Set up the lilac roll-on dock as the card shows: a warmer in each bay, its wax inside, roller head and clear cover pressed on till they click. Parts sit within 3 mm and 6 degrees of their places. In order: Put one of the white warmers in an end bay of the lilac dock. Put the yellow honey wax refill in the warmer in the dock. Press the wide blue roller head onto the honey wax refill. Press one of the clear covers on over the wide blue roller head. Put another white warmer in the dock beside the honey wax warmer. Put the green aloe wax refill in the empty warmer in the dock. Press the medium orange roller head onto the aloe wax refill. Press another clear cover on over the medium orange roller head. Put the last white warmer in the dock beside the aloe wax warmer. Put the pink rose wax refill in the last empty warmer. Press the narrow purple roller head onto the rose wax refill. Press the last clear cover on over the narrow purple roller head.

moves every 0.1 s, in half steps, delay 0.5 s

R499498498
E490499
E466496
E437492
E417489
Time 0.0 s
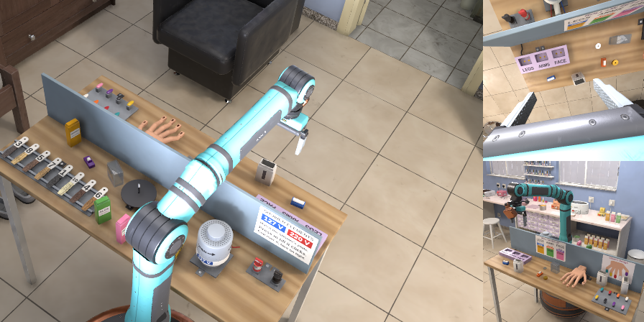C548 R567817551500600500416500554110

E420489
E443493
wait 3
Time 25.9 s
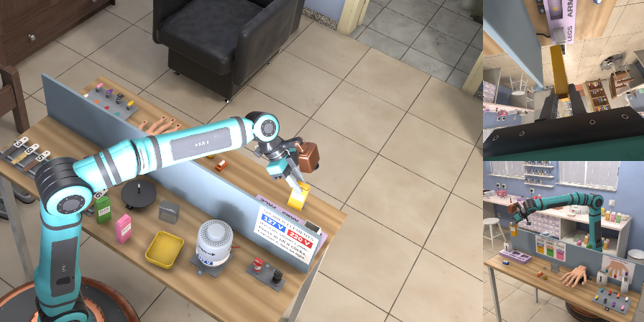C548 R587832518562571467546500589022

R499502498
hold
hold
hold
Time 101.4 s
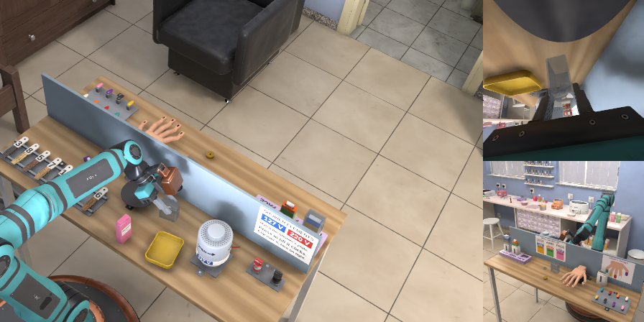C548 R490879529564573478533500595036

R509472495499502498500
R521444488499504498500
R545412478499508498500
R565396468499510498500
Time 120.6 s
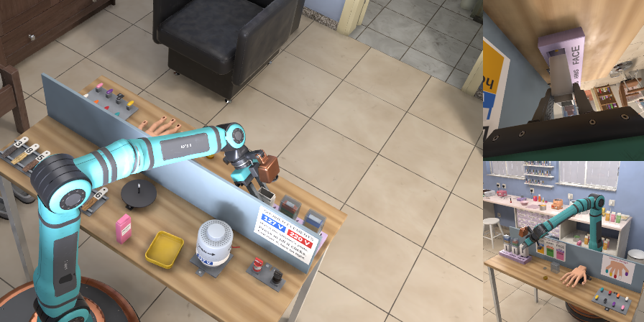C548 R562869539557574464553501585036

R497520499
R497518499
R497514499
hold
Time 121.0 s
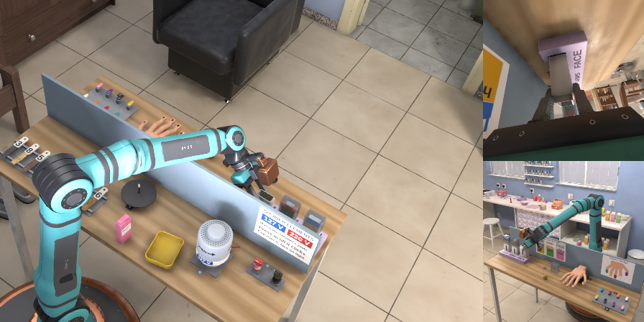C548 R562872539556574464553501585036

hold
hold
R497500499500500500514
hold
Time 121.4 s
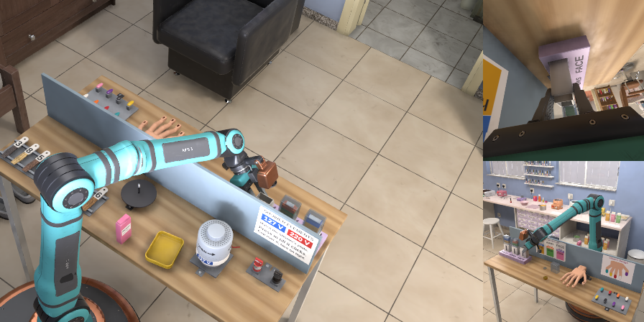C548 R562875539556574464553501585036

hold
hold
hold
hold
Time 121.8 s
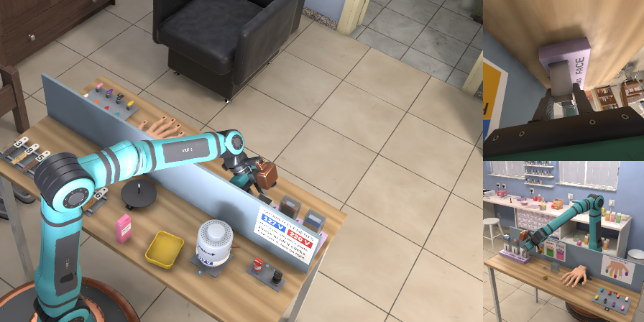C548 R562876539557574464553501585037

R493476504
R486452508
R475416513500498500500
R464390518500492500500
R447372521500480500500
R429366522500468500494
R412374515502456499500
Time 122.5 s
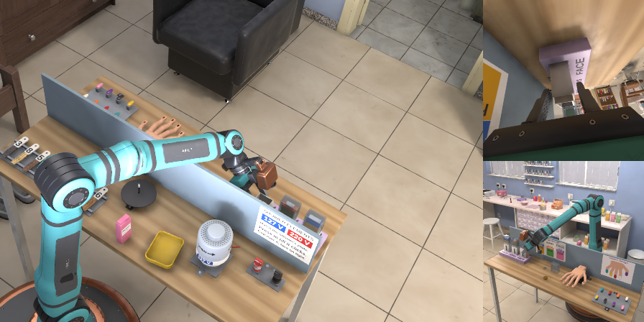C548 R562876539556574464553501585050

R399392504502448499500
R386418488502442499500
R375444473500440500500
R364470457502440500500
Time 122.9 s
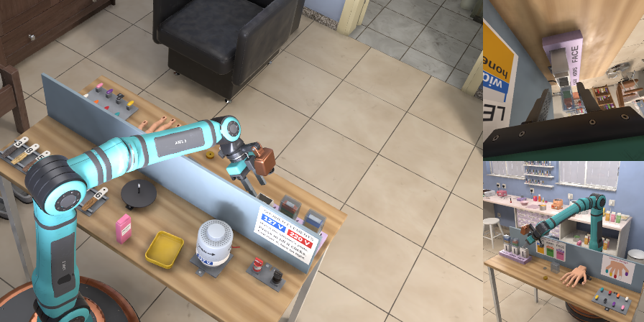C548 R557860542558574466549501587050

R356490447502440500500
R354508439502442502500
R353520437500444502500
R356528434500446504500
